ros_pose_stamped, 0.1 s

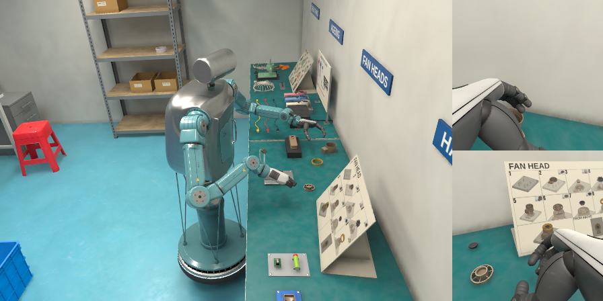R 471 -136 92, 32 59 -74, 88 -47 0, 17, tips 17 24 106, 17 69 107, 7 44 74. L 559 315 108, 47 -72 -51, -86 -51 -8, 73, tips 15 -3 124, 24 -91 125, 7 -91 126. Base. Camera 649 -1467 1045, -29 82 -50, 95 30 -7
right_pose: {position: {x: 0.4709, y: -0.1365, z: 0.0921}, orientation: {x: -0.799, y: -0.483, z: -0.309, w: 0.184}}
right_gripper: {position: 0.0169}
right_thumb: {thumb_x: 0.0171, thumb_y: 0.0244, thumb_z: 0.1061}
right_index: {index_x: 0.0172, index_y: 0.0690, index_z: 0.1072}
right_middle: {middle_x: 0.0066, middle_y: 0.0437, middle_z: 0.0740}
left_pose: {position: {x: 0.5592, y: 0.3148, z: 0.1081}, orientation: {x: 0.746, y: -0.445, z: 0.446, w: 0.215}}
left_gripper: {position: 0.0735}
left_thumb: {thumb_x: 0.0153, thumb_y: -0.0028, thumb_z: 0.1242}
left_index: {index_x: 0.0241, index_y: -0.0911, index_z: 0.1255}
left_middle: {middle_x: 0.0066, middle_y: -0.0913, middle_z: 0.1255}
base: {forward: 0.0000, left: 0.0000, turn_left: 0.000}

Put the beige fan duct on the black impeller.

right_pose: {position: {x: 0.4815, y: -0.1930, z: 0.0967}, orientation: {x: -0.814, y: -0.437, z: -0.341, w: 0.176}}
right_thumb: {thumb_x: 0.0170, thumb_y: 0.0244, thumb_z: 0.1061}
right_index: {index_x: 0.0172, index_y: 0.0692, index_z: 0.1073}
right_middle: {middle_x: 0.0067, middle_y: 0.0437, middle_z: 0.0741}
left_pose: {position: {x: 0.5806, y: 0.3588, z: 0.0926}, orientation: {x: 0.768, y: -0.427, z: 0.429, w: 0.211}}
left_gripper: {position: 0.0739}
left_thumb: {thumb_x: 0.0154, thumb_y: -0.0024, thumb_z: 0.1242}
left_index: {index_x: 0.0240, index_y: -0.0917, index_z: 0.1255}
left_middle: {middle_x: 0.0066, middle_y: -0.0915, middle_z: 0.1255}
